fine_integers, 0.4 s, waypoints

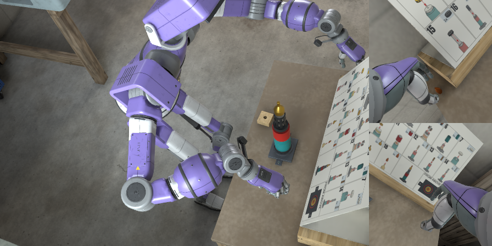R 472 -292 185, 0 0 -100, 100 0 0, 43, tips 15 7 124, 15 86 125, 7 44 75, -10 40 66. L 605 320 61, 4 -1 -100, -94 34 -4, 48, tips 15 -15 124, 24 -78 125, 6 -79 125, -10 -40 66. Base. Camera 709 -817 1527, -38 42 -82, 91 35 -23
47154,-29235,18506,22183,22205,34,4288,1515,689,12394,1540,8587,12500,653,4365,7452,-972,3997,6565,60547,31997,6093,-17879,25557,-485,4828,1493,-1491,12413,2404,-7786,12529,589,-7852,12516,-1033,-4048,6574,0,0,0

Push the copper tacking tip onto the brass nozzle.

47129,-29171,18481,22204,22208,177,4332,1432,662,12393,1569,8623,12556,655,4369,7375,-993,4076,6496,60577,31925,5246,-17873,25551,-482,4247,1492,-1991,12413,2404,-7286,12529,589,-7352,12516,-1035,-4047,6583,36,-68,3
